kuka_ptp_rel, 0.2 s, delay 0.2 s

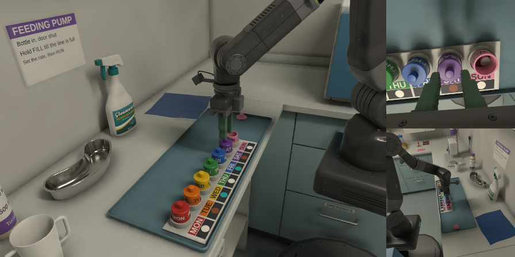R joints -40 28 102 0 50 34, 408 209 962, 0 0 -100, 11 -99 0, 27. Torso joints 471. Camera 72 831 1371, 51 -71 -49, -83 -56 -5

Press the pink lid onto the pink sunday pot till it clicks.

PTP_REL {A1 2.12, A2 -0.86, A3 2.24, A4 -0.03, A5 -1.39, A6 5.63}
GRIP(60.1)
